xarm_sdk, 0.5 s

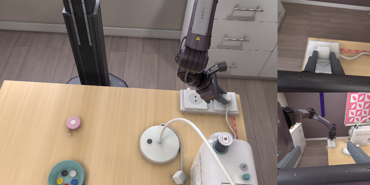R 308 -89 426, -3 99 -15, 100 3 2, 110. L 375 619 50, 0 72 -69, 100 0 0, 29. Camera 970 333 895, -57 -3 -82, -6 100 1
right.set_servo_cartesian([308.5, -88.5, 426.3, 172.4, -81.2, 99.5])
right.set_gripper_position(850)
left.set_servo_cartesian([375.4, 618.6, 50.4, 179.9, -46.3, 90.3])
left.set_gripper_position(222)

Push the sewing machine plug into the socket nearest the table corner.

right.set_servo_cartesian([308.9, -87.2, 425.7, 173.3, -81.1, 98.5])
left.set_servo_cartesian([378.0, 621.9, 45.7, 179.3, -46.4, 90.8])
left.set_gripper_position(338)
